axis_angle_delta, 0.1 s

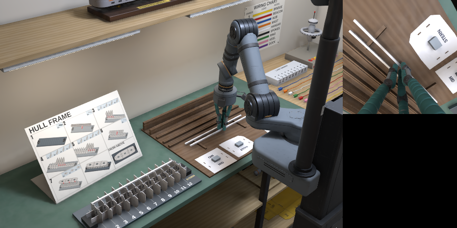R 473 -25 40, 1 0 -100, -100 0 -1, 12. Base. Camera -621 1228 1125, 64 -56 -53, -65 -76 1

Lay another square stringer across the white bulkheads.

position: -0.2 1.1 1.4; gripper: 0.0
base: 0.0 0.0 0.0
